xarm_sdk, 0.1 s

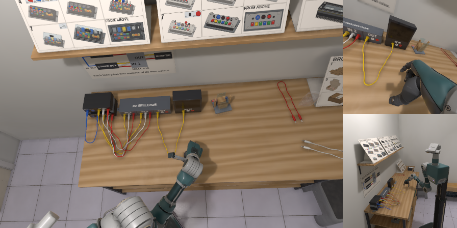R 213 -487 86, 22 15 -96, 52 -85 -2, 54, tips 15 0 124, 15 95 125, 6 43 74, -10 40 66, -21 39 59. Base. Camera -64 -314 1276, 38 -18 -91, -61 -79 -10
arm.set_servo_cartesian([213.1, -487.0, 85.7, -179.0, -15.4, 31.0])
arm.set_gripper_position(482)
arm.move_thumb(15.1, -0.5, 124.5)
arm.move_index(15.1, 94.5, 125.3)
arm.move_middle(6.3, 43.5, 74.1)
arm.move_ring(-10.1, 40.0, 65.7)
arm.move_little(-21.5, 39.1, 59.3)
base.move(0.0, 0.0, 0.0)

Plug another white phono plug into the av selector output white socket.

arm.set_servo_cartesian([212.7, -487.5, 85.6, -179.1, -15.5, 31.0])
arm.set_gripper_position(479)
arm.move_thumb(15.2, -0.6, 124.5)
arm.move_index(15.3, 94.1, 124.7)
arm.move_middle(6.3, 43.5, 73.5)
arm.move_ring(-10.1, 39.9, 65.7)
arm.move_little(-21.2, 39.1, 58.7)
base.move(-32.8, -40.5, -0.1)
